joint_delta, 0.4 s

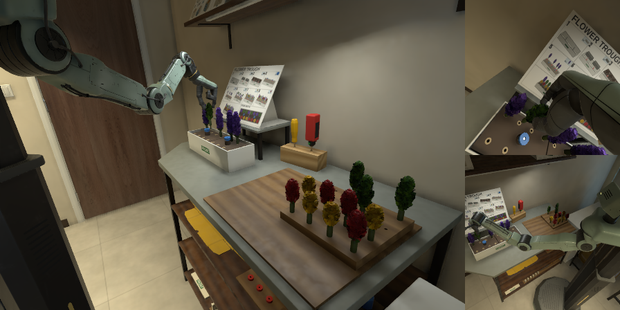R joints 1 59 61 -23 -90 35, 867 -84 237, 0 0 -100, 74 -67 0, 19, tips 19 30 148, 20 83 150, 8 54 76, -13 51 67. Torso joints 613. Base. Camera -368 -574 446, 89 27 -35, 26 -96 -8

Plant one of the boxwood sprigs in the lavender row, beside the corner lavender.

R501487495500517506485t501512498i501488497m500500500r500499501 B500500500
